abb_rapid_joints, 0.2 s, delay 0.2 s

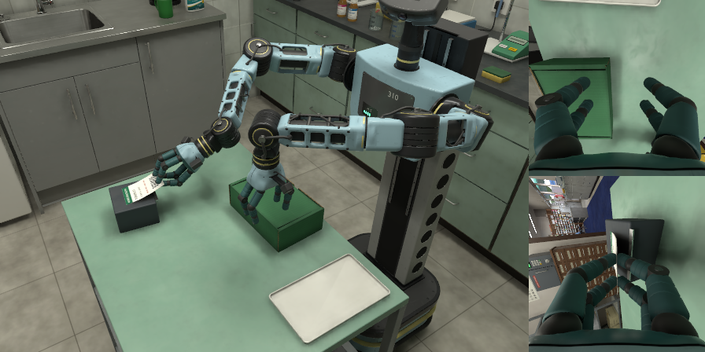R joints 101 33 -119 84 28 -50 -82, 727 -211 110, 89 -14 -44, -43 8 -90, 0, tips 19 -6 130, 19 6 130, -19 6 130, -19 -6 131. L joints 111 14 -111 63 115 -87 -134, 568 86 144, 0 0 -100, 100 3 0, 70, tips 19 43 131, 19 -43 131, -19 -44 132, -19 43 131. Torso joints 595. Base. Camera 1004 769 850, -43 -68 -60, -84 54 0
T_ROB_R: MoveAbsJ [101.1,33.4,-119.4,84.3,28.3,-50.0,-81.7], vmax, fine, tool0;
T_ROB_R: g_MoveTo 0.0;
T_ROB_R: Set_thumb [18.7,-5.9,130.3];
T_ROB_R: Set_index [18.6,5.7,129.8];
T_ROB_R: Set_middle [-18.6,5.9,129.8];
T_ROB_R: Set_ring [-18.6,-5.6,130.6];
T_ROB_L: MoveAbsJ [111.3,14.3,-110.9,62.7,115.1,-86.6,-134.2], vmax, fine, tool0;
T_ROB_L: g_MoveTo 70.1;
T_ROB_L: Set_thumb [18.6,43.1,131.0];
T_ROB_L: Set_index [18.6,-43.1,131.3];
T_ROB_L: Set_middle [-18.6,-43.7,131.5];
T_ROB_L: Set_ring [-18.6,43.0,131.1];
Set_torso [594.9];
Set_base [0.0,0.0,0.0];

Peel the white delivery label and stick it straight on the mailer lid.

T_ROB_R: MoveAbsJ [109.3,39.9,-118.7,100.9,31.6,-57.5,-83.6], vmax, fine, tool0;
T_ROB_R: Set_thumb [18.7,3.1,126.1];
T_ROB_R: Set_index [18.6,-7.3,122.9];
T_ROB_R: Set_middle [-18.6,-6.9,123.8];
T_ROB_R: Set_ring [-18.6,9.1,123.1];
T_ROB_L: MoveAbsJ [111.3,14.4,-110.9,62.8,115.1,-86.6,-134.2], vmax, fine, tool0;
T_ROB_L: g_MoveTo 69.8;
T_ROB_L: Set_thumb [18.6,42.7,131.0];
T_ROB_L: Set_index [18.6,-43.2,131.1];
T_ROB_L: Set_middle [-18.6,-43.3,131.6];
T_ROB_L: Set_ring [-18.6,43.4,130.8];
